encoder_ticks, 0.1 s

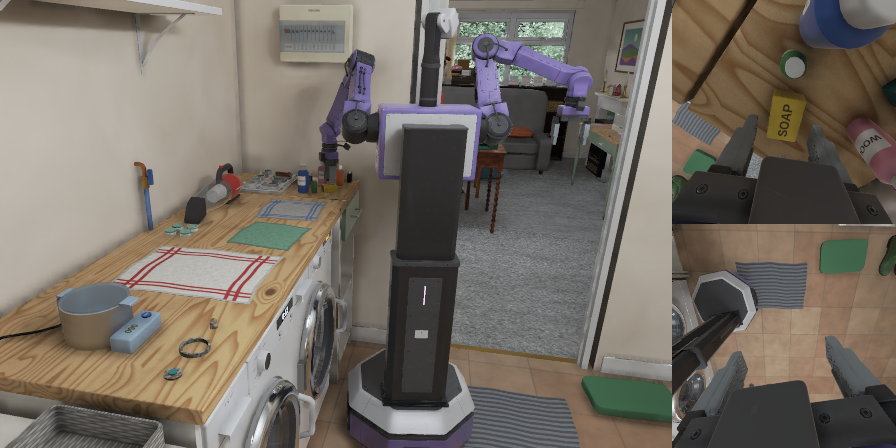R joints 154 -12 -103 131 47 -81 -89, 75 -516 1210, 0 0 -100, 0 -100 0, 94. L joints 141 -6 -20 118 45 -36 76, 426 344 972, 0 0 -100, 94 35 0, 60. Torso joints 835. Base. Camera -1710 302 1509, 94 0 -33, 1 -100 1
3805,1911,878,3534,2586,1121,1031,94,3647,1977,1820,3385,2557,1641,2912,60,835,0,0,2048

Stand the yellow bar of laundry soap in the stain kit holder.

3805,1910,878,3534,2586,1121,1031,94,3589,2008,1837,3365,2560,1703,2879,60,835,0,0,2048
